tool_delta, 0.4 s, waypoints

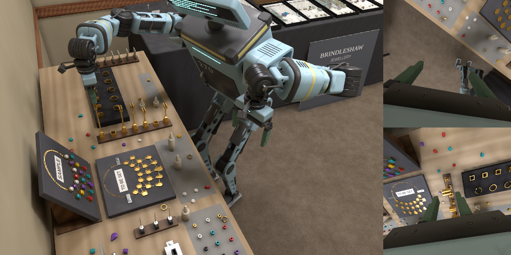R -369 797 1019, 0 100 -1, -35 1 94, 40. L 200 744 774, 0 100 0, -67 0 74, 110. Base. Camera 1033, 1 68 73, 100 -2 0

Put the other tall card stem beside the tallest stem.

R500499545499499499500 L500501500 B500500500
